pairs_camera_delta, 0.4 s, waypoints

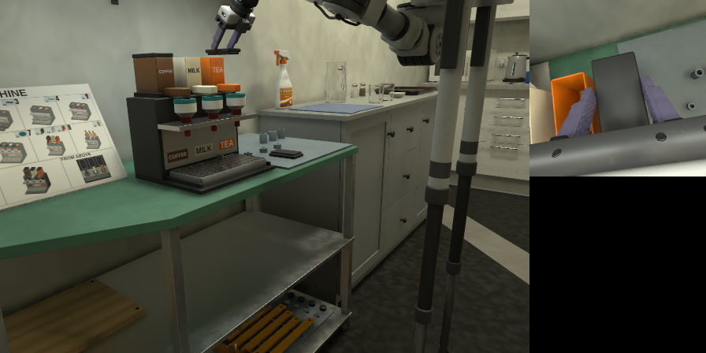R -130 -406 1222, -46 63 62, 65 -23 72, 57. Base. Camera 1103, -3 -96 -27

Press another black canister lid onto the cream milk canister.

position x=-50 y=+18 z=-111 rotation rx=-0.2 ry=-1.2 rz=-0.8 grip=-10 | base forward=+0 left=+0 turn_left=+0.0
